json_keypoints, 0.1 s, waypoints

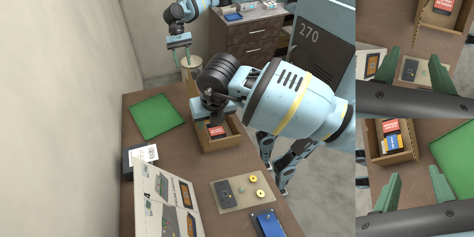R 526 -215 1044, 0 59 -81, 100 0 -1, 43. L 529 179 1073, 0 -26 -97, -100 -1 0, 44. Base. Camera 643 529 1505, -5 -67 -74, -97 19 -11
{"right": {"points": [526.2, -286.4, 1140.5, 494.3, -215.2, 1044.1, 557.2, -215.4, 1043.7]}, "left": {"points": [528.1, 210.1, 1189.0, 496.6, 178.9, 1073.0, 560.6, 179.4, 1073.1]}, "base": [0.0, 0.0, 0.000]}

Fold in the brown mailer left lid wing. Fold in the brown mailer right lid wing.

{"right": {"points": [527.9, -268.8, 1116.7, 498.5, -197.5, 1020.2, 556.4, -197.8, 1019.8]}, "left": {"points": [528.1, 197.4, 1155.6, 499.8, 166.6, 1039.5, 557.8, 167.7, 1039.5]}, "base": [0.5, -0.1, 0.000]}
